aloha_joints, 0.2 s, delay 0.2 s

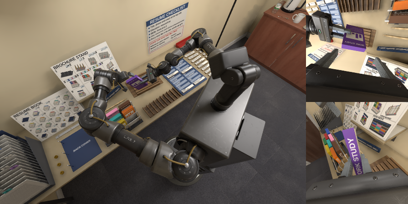R joints 76 52 -104 118 -8 -29 -100, 573 -156 317, 64 57 -52, 69 -72 6, 24. L joints 97 12 -96 77 -49 14 128, 621 -58 414, 11 -60 -79, 61 67 -42, 110. Torso joints 921. Base. Camera 120 348 1184, 28 -40 -87, -85 -53 -3
[1.690, 0.202, -1.673, 1.350, -0.861, 0.247, 2.226, 1.00, 1.323, 0.900, -1.807, 2.059, -0.134, -0.502, -1.747, 0.22, 0.921, 0.000, 0.000, 0.000]

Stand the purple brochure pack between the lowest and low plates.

[1.692, 0.193, -1.671, 1.336, -0.862, 0.259, 2.221, 1.00, 1.297, 0.880, -1.778, 1.976, -0.042, -0.333, -1.852, 0.00, 0.921, 0.000, 0.000, -0.001]
